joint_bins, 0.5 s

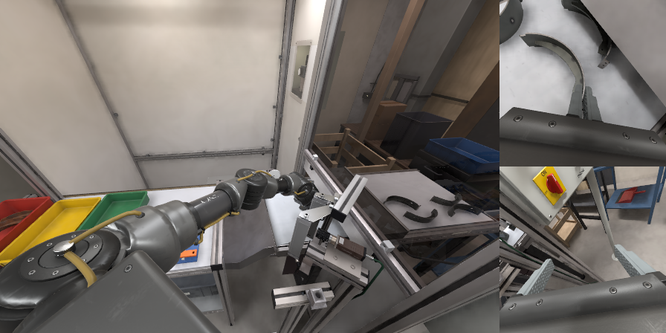R joints -44 4 39 136 -41 -23 -131, 292 -393 70, 86 1 -50, -14 -96 -25, 110. L joints 72 5 -97 38 -39 -17 -71, 771 124 24, 54 -8 -84, -14 -99 1, 5. Torso joints 897. Base. Head 34 36. Camera 123 49 695, 67 46 -58, 56 -83 0

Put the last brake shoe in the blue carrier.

128 128 128 128 128 128 128 255 142 146 136 169 107 112 144 0 128 128 128 128 128 128
